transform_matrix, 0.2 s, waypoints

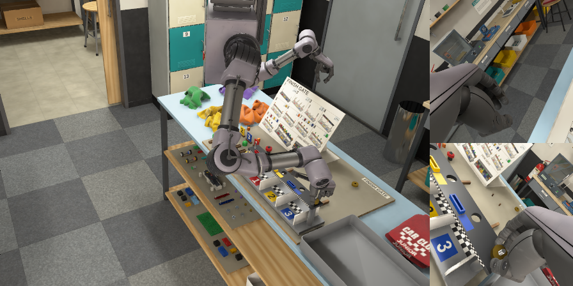R 340 -357 163, -2 -1 -100, 54 84 -2, 21, tips 15 30 123, 22 65 125, 5 66 125, -11 40 65, -27 38 58. L 479 329 325, 0 0 -100, -100 0 0, 17, tips 15 -31 124, 22 -62 126, 5 -63 125, -11 -40 66, -27 -38 59. Base. Camera -69 -1525 1203, 2 82 -57, 100 1 4
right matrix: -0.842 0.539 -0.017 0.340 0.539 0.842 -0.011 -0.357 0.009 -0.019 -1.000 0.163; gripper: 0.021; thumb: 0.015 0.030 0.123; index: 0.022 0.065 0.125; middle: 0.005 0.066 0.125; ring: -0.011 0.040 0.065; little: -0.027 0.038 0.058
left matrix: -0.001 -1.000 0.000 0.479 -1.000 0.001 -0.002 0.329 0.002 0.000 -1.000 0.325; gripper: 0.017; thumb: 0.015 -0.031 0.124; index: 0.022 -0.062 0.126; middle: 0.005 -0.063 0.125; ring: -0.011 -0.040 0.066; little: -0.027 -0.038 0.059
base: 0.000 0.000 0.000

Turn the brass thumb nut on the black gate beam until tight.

right matrix: -0.504 0.864 -0.003 0.341 0.864 0.504 -0.011 -0.355 -0.008 -0.008 -1.000 0.164; gripper: 0.005; thumb: 0.020 0.063 0.108; index: 0.021 0.046 0.118; middle: 0.005 0.046 0.116; ring: -0.011 0.040 0.062; little: -0.027 0.038 0.056
left matrix: -0.004 -1.000 -0.002 0.479 -1.000 0.004 -0.001 0.329 0.001 0.002 -1.000 0.325; gripper: 0.018; index: 0.022 -0.063 0.126; middle: 0.005 -0.063 0.126
